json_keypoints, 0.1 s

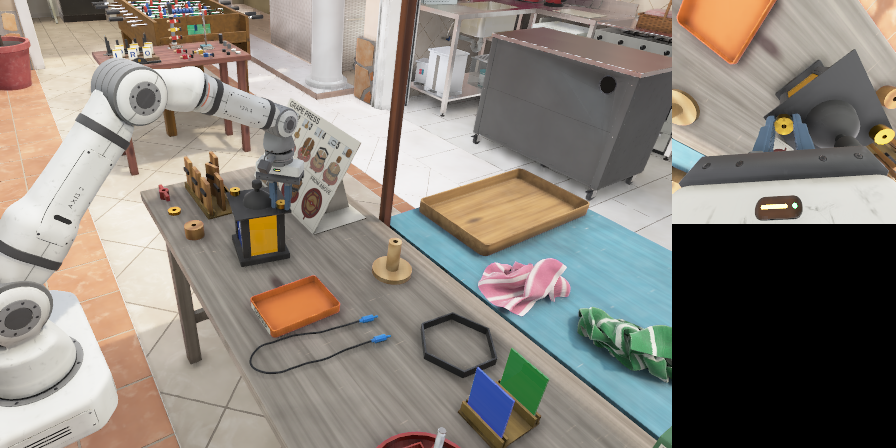R 670 139 169, 0 0 -100, -65 76 0, 24. Camera 122 -787 810, 52 66 -55, 80 -60 4
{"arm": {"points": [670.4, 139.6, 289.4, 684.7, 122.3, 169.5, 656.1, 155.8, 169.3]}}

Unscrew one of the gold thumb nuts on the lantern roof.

{"arm": {"points": [670.1, 140.8, 289.0, 679.8, 135.4, 169.1, 661.3, 143.1, 168.9]}}
